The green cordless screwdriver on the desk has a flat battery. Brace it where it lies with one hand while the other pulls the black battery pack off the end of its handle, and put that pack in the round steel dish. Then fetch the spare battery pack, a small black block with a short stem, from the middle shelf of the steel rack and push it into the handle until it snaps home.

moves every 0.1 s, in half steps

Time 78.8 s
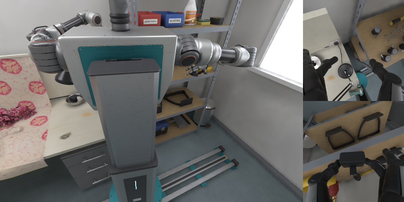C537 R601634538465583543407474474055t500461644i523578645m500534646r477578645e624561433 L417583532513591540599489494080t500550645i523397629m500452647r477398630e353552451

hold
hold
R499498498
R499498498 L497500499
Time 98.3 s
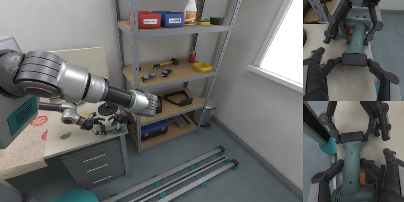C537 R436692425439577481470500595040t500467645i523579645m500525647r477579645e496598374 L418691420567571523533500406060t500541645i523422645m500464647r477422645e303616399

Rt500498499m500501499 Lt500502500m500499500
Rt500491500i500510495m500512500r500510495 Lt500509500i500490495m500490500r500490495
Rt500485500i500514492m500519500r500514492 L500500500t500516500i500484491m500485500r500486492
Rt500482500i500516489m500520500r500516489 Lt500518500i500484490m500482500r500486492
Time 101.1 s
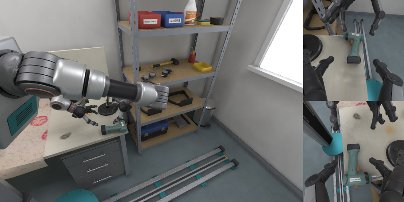C537 R441666427436575483469496595080t500450645i523603629m500548647r477603629e507584369 L412665420568571520532496405100t500560645i523398629m500442647r477401632e290609406

hold
Lr500496496
hold
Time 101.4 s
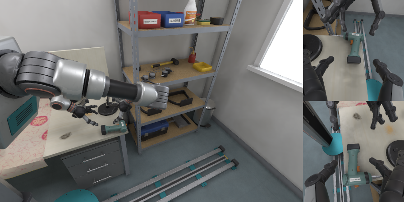C537 R441666427436575483469496595080t500450645i523603629m500548647r477603629e507584369 L412665420568571520532496405100t500560645i523398629m500442647r477402633e290609406

hold
hold
Lr500496496
hold
hold
hold
Lr500494494
hold
Lr500496496
Lr500496496
hold
Lr500496496
hold
hold
hold
Lr500496496
hold
hold
hold
Lr500496496
hold
hold
hold
Lr500496496
hold
hold
hold
hold
Lr500496496
hold
hold
hold
Lr500496497
hold
hold
Lr500496496
hold
Lr500496497
Lr500498498
Lr500496496
Lr500498498
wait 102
done
